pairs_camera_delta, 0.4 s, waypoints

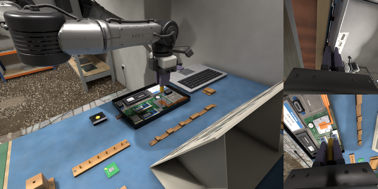R 78 -51 568, 7 84 54, 43 47 -77, 16. L 244 -154 942, 55 42 -72, -6 -84 -54, 5. Base. Camera 406, -7 -84 -54

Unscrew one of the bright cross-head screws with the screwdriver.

R: position x=-2 y=+3 z=+3 rotation rx=-4.3 ry=-47.8 rz=-31.0 grip=-16 | L: position x=+0 y=+0 z=+0 rotation rx=+0.0 ry=+0.1 rz=-0.1 grip=-5 | base forward=+0 left=+0 turn_left=+0.0
